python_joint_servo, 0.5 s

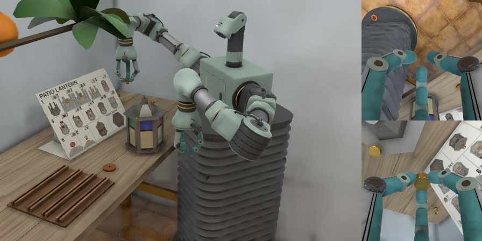R joints 139 60 -111 118 -102 124 -116, 362 -313 286, 0 -1 -100, 62 -79 1, 18, tips 0 -17 146, 16 9 146, -14 8 145. L joints 100 54 -72 133 -115 131 61, 337 234 209, 0 0 -100, 90 44 0, 19, tips 0 18 146, 15 -9 146, -14 -9 147. Torso joints 291. Base. Camera 831 1256 854, -38 -82 -43, -91 41 1
right.servo_j([2.435, 1.048, -1.945, 2.054, -1.788, 2.159, -2.020])
right.gripper.move(0.018)
right.move_thumb(0.000, -0.017, 0.146)
right.move_index(0.016, 0.009, 0.146)
right.move_middle(-0.014, 0.008, 0.145)
left.servo_j([1.750, 0.946, -1.262, 2.323, -2.012, 2.290, 1.065])
left.gripper.move(0.019)
left.move_thumb(0.000, 0.018, 0.146)
left.move_index(0.015, -0.009, 0.146)
left.move_middle(-0.014, -0.009, 0.147)
torso.move(0.291)
base.move(0.000, 0.000, 0.000)

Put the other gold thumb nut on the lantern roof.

right.servo_j([2.198, 0.706, -1.766, 2.110, -1.641, 1.849, -2.534])
right.gripper.move(0.004)
right.move_thumb(0.000, -0.005, 0.140)
right.move_index(-0.001, -0.002, 0.136)
right.move_middle(0.001, 0.000, 0.137)
left.servo_j([1.750, 0.947, -1.261, 2.324, -2.010, 2.290, 1.067])
left.move_middle(-0.014, -0.008, 0.146)
